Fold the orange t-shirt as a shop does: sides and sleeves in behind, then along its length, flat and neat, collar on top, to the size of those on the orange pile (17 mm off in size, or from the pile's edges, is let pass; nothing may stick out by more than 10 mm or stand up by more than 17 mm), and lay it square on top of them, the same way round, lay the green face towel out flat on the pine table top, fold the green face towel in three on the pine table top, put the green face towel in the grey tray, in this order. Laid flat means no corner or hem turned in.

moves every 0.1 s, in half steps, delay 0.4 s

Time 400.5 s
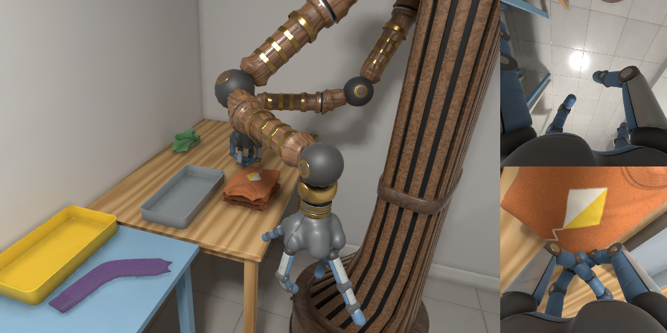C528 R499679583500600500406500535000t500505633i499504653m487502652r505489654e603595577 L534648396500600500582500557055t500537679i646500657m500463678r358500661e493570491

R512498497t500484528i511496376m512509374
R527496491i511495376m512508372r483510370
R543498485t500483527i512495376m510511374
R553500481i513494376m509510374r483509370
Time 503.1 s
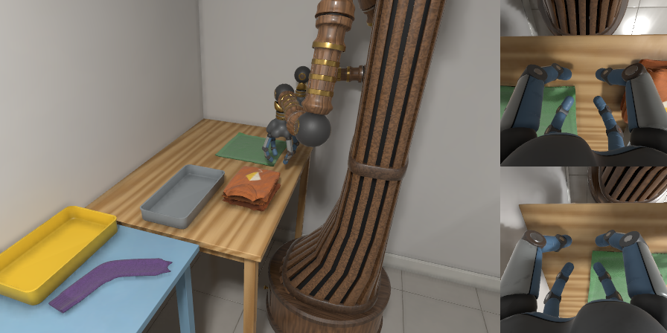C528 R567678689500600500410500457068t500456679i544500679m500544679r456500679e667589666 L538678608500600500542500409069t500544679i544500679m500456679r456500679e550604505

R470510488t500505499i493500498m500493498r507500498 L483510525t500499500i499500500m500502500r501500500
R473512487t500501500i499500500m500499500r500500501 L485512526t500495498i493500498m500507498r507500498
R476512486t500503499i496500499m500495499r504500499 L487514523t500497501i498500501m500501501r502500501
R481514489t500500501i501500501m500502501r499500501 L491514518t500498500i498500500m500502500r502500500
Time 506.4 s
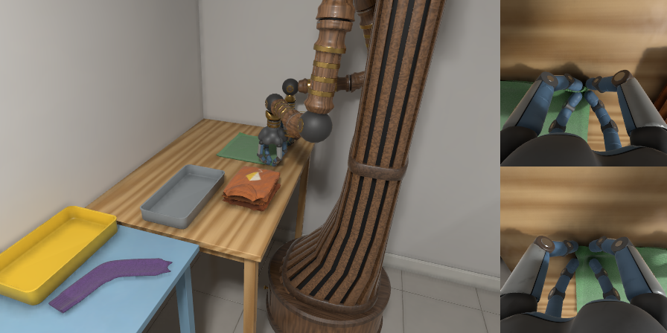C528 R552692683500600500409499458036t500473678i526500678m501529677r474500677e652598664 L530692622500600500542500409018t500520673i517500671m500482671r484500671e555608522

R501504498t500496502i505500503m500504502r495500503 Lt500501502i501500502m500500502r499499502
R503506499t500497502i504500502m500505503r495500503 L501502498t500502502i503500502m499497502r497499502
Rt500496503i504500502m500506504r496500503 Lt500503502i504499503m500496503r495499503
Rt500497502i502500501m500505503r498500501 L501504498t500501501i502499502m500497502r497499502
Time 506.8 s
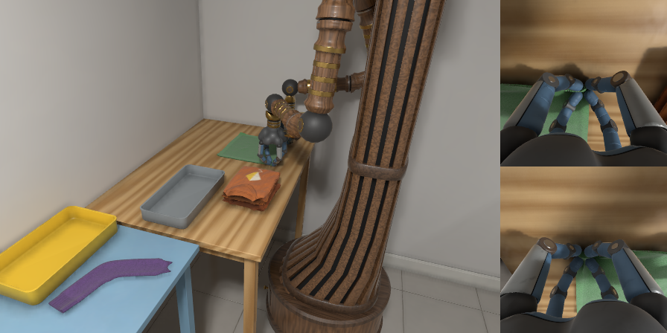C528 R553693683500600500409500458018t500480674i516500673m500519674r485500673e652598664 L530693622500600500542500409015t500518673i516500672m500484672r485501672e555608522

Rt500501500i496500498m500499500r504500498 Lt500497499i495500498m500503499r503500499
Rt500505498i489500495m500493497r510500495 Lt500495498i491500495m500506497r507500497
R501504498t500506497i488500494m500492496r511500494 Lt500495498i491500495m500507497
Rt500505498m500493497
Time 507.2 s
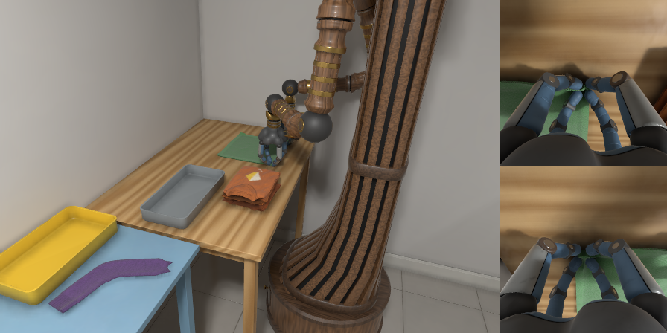C528 R553693683500600500409500458020t500480675i520500676m500519674r481500676e652598664 L530693622500600500542500409017t500519675i518500674m500483673r484500673e555608522

Rr508500496 Lt500497499i493499497r504500499
R503504499m500494498
Rt500503499 Lt500496499
Li492499496m501506498r504500498
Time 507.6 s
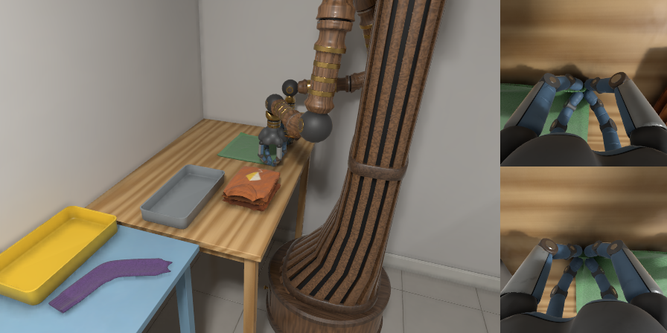C528 R553693683500600500409500458015t500482674i516500674m500517673r485500674e652598664 L530693623500600500542500409012t500517674i516501674m500485672r487500672e555608523

Ri492501496m500494497
Rm500493497 Lt500496498
Rt500504498 Li491499496m501507497r505500498
hold
Lt500495498
Ri491501496r508500496 L500504496i491499495
hold
Lm501508496r506500497
Rr509500496
Lt500495497
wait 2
R502500501 L499500497
R502494501 L499494497
R500490500 L499488497
R500486500m500492496 L499486497499500502500
R498482499i491501495 L500484500i491499495
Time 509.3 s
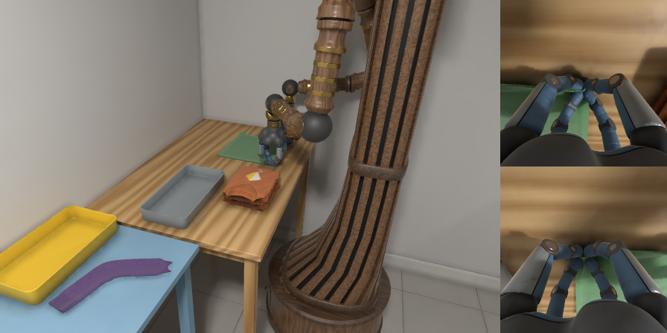C528 R552693683500600500409500458012t500484675i515499674m500516674r486499675e652598664 L530693622500600500542500409010t500515675i515501675m499486674r489500673e555608522

R498480499502498501500 L500482500
R497480501r509501495 L498480499
R496480500499500497500 L496480498499498497500
R493478501 L496478500
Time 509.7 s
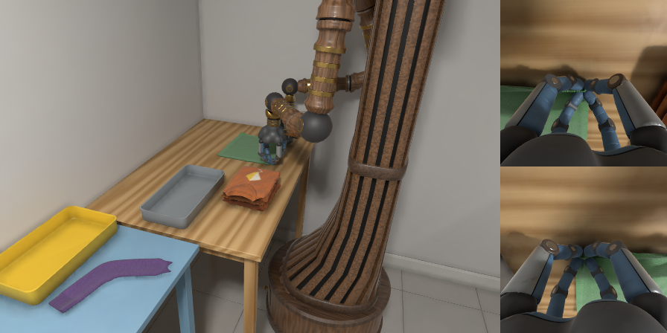C528 R552691683500600500409500458012t500484675i515499675m500516674r486499675e652598664 L529691622500600500542500409008t500514675i515501675m499487673r490499673e555608522

R493476501500500496500 L493476501499500497500
R493476501498500495500 L491476500498500495500
R490476502498500495500 L490476502498500495500
R489478504498500495500 L489478504498500495500
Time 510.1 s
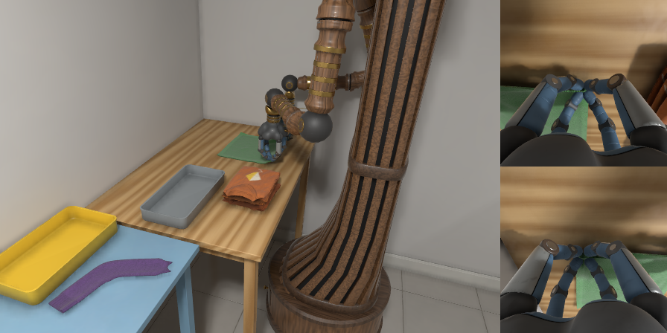C528 R551687684501600500409500457012t500484675i515499675m500516674r486499675e651598664 L529687623500600499543499410008t500514675i514501675m498487673r490499673e555608523

R488480503498500495500 L488482503498500495500
R482482505499500493500 L483484503496500494500
R479482507499500493500 L480484506496500494500
R475484506497500492500t500505498 L474484508496500494500
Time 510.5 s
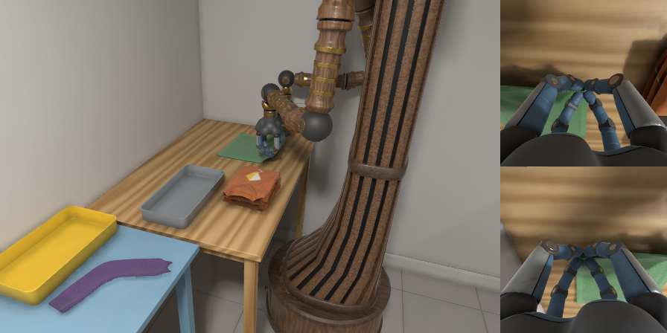C528 R550682684503600499409503458012t500484675i515499675m500516674r486499675e648600664 L527682623503600499543497410008t500514675i515501675m499487673r490500673e556609525

R474486508497500492500 L474486508497500492500
R474490508497500492500i490501495 L474492508497500492500
R476494508499500493500r510501495 L476494508498500495500
R475498510499500493500m500492496 L474496508496500494500
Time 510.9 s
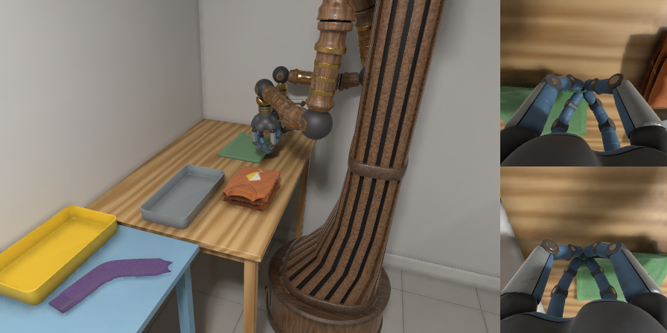C528 R546678686508600497410506457012t500484675i515499675m500515674r486499675e641603664 L523678625509600496542493410008t500514675i515501675m499487673r490500673e557609531

R473498509498500490500 L474500508497500492500
R474500508498498490500 L474502508497500492500
R472502507497500492500t500505497m500491496 L474502508496500494500
R474504508497500492500 L475504506496500494500
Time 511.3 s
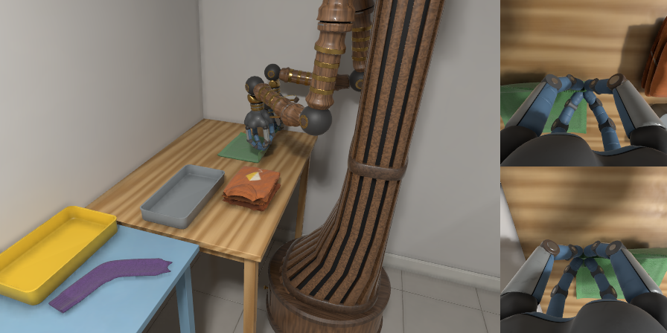C528 R540676688514599495410511457012t500484675i515499675m500516674r486500675e630606662 L517675627514599494542489410008t500514675i515501675m499487673r490500673e559609540

R477504507498500490500i489501494 L477504507497500492500
R480504506500500491500 L480504506497500492500
R482504505499500493500 L482506505496500494500e500490547
R485508504498500495500t500506497r511501494 L485508504498500495500
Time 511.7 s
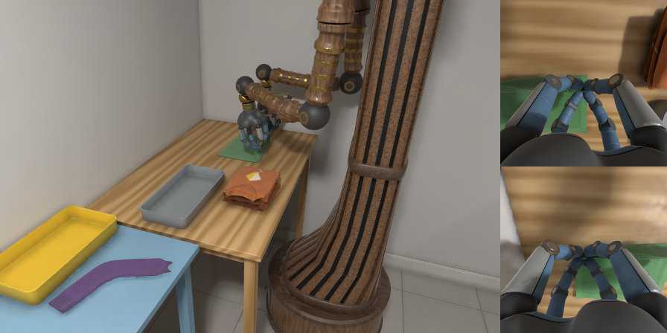C528 R534676690521597492411516457012t500484675i515499675m500515674r486499675e617608659 L511676629521597492541484410008t500514675i515501675m499487673r490500673e559608551

R487510505499500493500 L488510503498500495500
R488510503499500493500 L486512502498500495500
R488512503498500495500 L488512503497500496500
R490512502500500496500 L490510502497500496500
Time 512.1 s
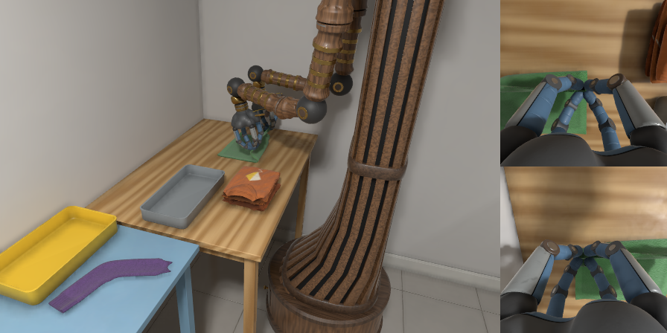C528 R529677692527596490412521456011t500484675i515499675m500515674r486499675e605609656 L507677631527596490540479411008t500514675i515501675m499487673r490500673e559606562

R491510500500500496500 L491510500497500496500
R493510501500498496500 L493510501499500497500
R494508499 L496510500499500497500
R498504499501500498500
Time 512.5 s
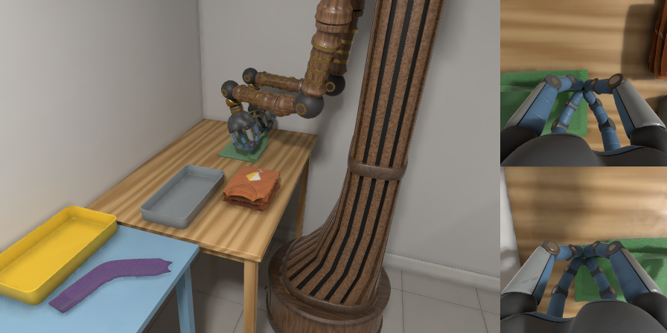C528 R526680693532594488413524456011t500484676i515499675m500515674r486499675e596609654 L504680632532594488539476411008t500515675i515501675m499487673r490500673e557604569

L499500497
hold
hold
hold
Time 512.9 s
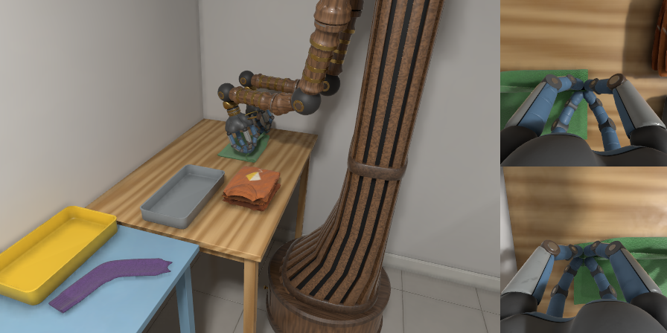C528 R524683694535593488415526455011t500484676i515499675m500515674r486499675e591609653 L502683633535593487538473411008t500515675i515501675m499487673r490500673e555603573

hold
hold
L500500496
hold
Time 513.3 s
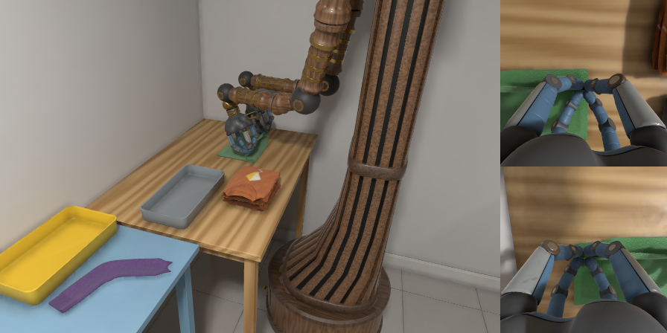C528 R524683694536593488415527456011t500484676i515498675m500515674r486499675e591608653 L502683633535593486538473411008t500515675i515501675m499487673r490500673e555602573

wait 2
R506490496501500503500 L506492496501500503500
R510484494502500505500 L512484494503500504500
R514480494503500508500 L514482494504500506500
R517480493503500508500 L517480493505500507500
R520480492503502508500 L520480492505500509500
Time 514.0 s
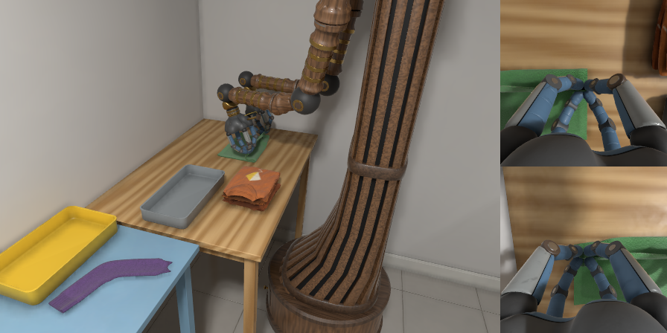C528 R524683694536593488415527456011t500484676i515499675m500515674r486499675e591608653 L502683632535593486538473411008t500515675i515501675m499487673r490500673e555603573

R520482490504502511500 L522482491505500509500
R523486489503500512500 L525486490505500509500
R528492489503500512500 L528490489505500509500
R533496487504500511500e568492524 L531492486505500509500
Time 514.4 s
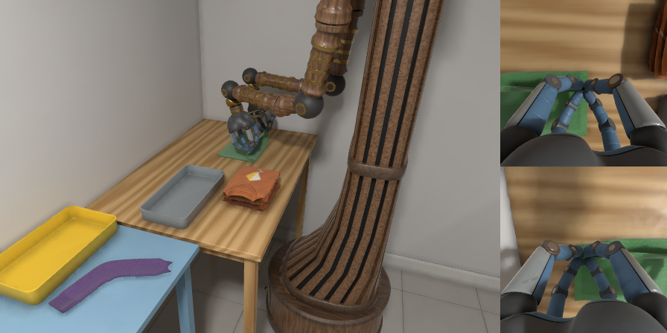C528 R526679693531595490413523456011t500484676i515499675m500515674r486499675e599609655 L504679632530595489539477411008t500515675i515501675m499487673r490500673e557605567

R536496486504500511500e570490525 L534494485505500509500
R536496486504500511500e568488520 L536496486505500509500
R536498486502500510500m500491495e566486516 L534498485504500511500
R531502486502500510500 L532500484505500509500
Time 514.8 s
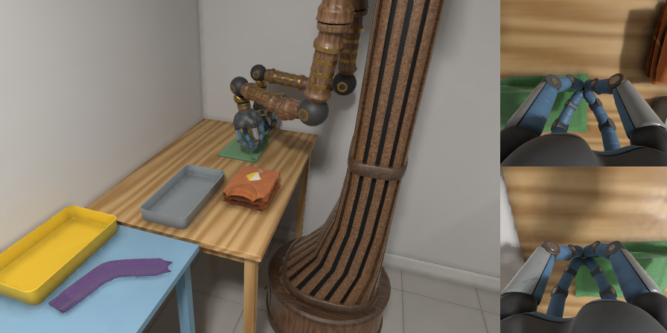C528 R531676691522597492411517457011t500484676i514499675m500515674r486499675e613609658 L509676630522597492541483410008t500514675i515501675m499487673r490500673e559608555

R528504487502500510500 L528504487504500506500
R528508489501500507500 L528510489504500506500
R525514490501500507500 L525512490504500506500
R520516490502500505500 L521514488502500505500
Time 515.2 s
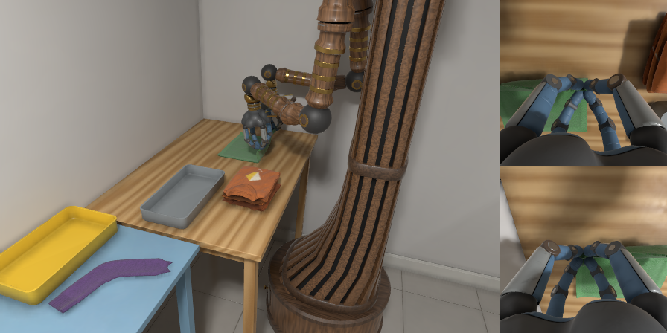C528 R539676688514599495410511457011t500485675i514499675m500515675r486499675e629606663 L516676628514599495542489410008t500514675i515501675m499487673r490500673e559609541

R519516493502500505500 L519516489503500504500
R514514494502500505500 L515514492503500504500
R514510494 L512510493
R509506495 L506506496
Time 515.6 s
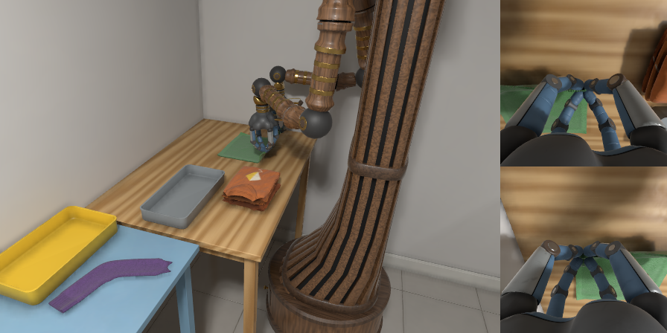C528 R544678686508600497410506457011t500485675i514499675m500515675r486499675e640603665 L522678626508600497542494410008t500514675i515501675m499487673r490500673e557609532

hold
hold
hold
R496496500498500499500 L496496498
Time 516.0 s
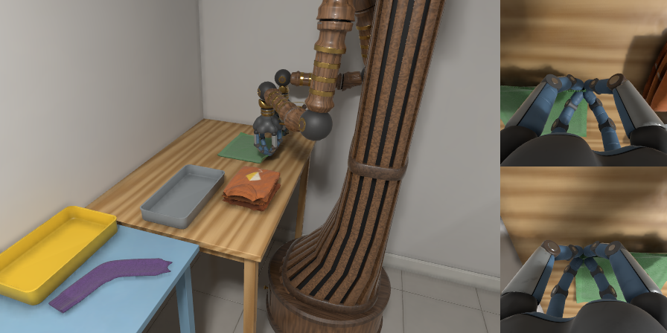C528 R547681685505600498410504458011t500485675i514499675m500515675r486499676e645601666 L525681624506600498542496409008t500514675i515501675m499487674r490500673e556609527

R490492502497500496500 L491492500499500497500
R488492503499500493500 L487492505498500495500
R484492506500500491500 L484492506496500494500
R481494507498500490500 L482492505497500492500
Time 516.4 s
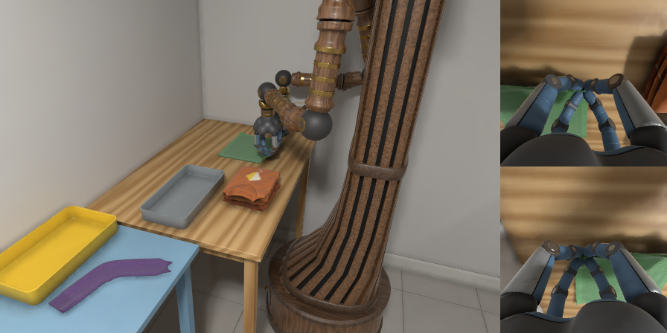C528 R548682685505600498410504458011t500485675i514499675m500515675r486499676e645601666 L525681624506600498542496409008t500514675i515501675m499487674r490500673e556609527

R480494506496500489500 L480492506497500492500
R478496505496500489500 L477494507495500491500
R477498507496500489500 L475496506495500491500
R477500507496500489500 L476498508495502491500
